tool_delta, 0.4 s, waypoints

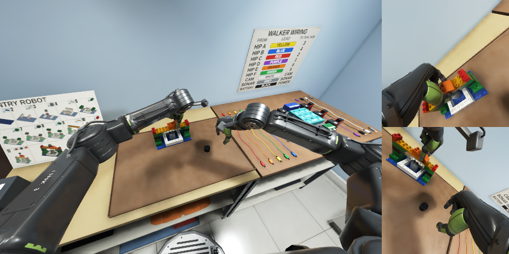R 140 433 393, -1 100 0, -36 0 93, 27, tips 15 18 124, 15 75 125, 7 43 74, -10 40 66, -21 39 59. L -77 438 492, -15 99 -5, 32 0 -95, 14, tips 16 -27 124, 16 -67 125, 7 -45 63, -10 -43 56, -22 -42 51. Base. Camera 548, 0 68 73, 100 0 0

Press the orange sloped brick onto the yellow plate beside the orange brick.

R500500500500500500501t501501500i500500500m500500500r500500499l500500500 L501500505500500500486t502478493i502522493m500500501r500501500l500500500 B500500500
